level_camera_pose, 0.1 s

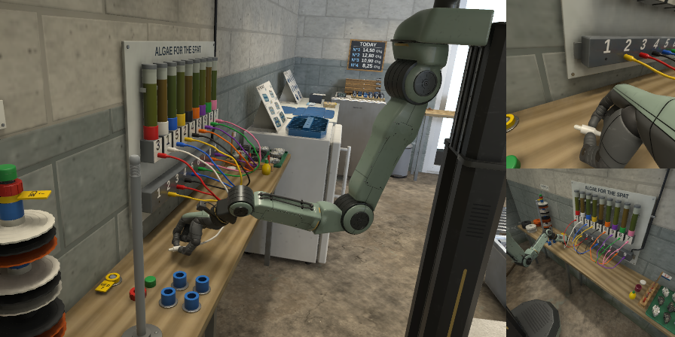R -190 616 1056, -45 86 -26, -51 0 86, 2, tips 22 39 128, 25 67 131, 8 54 76, -14 50 68. Camera 1400, 2 31 95, 100 -5 0
R453654514455586474449500586002t500500500i500500500m500500500r500500500

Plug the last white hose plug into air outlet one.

R451648508453587482457496590000t501505499i501494497r500502499
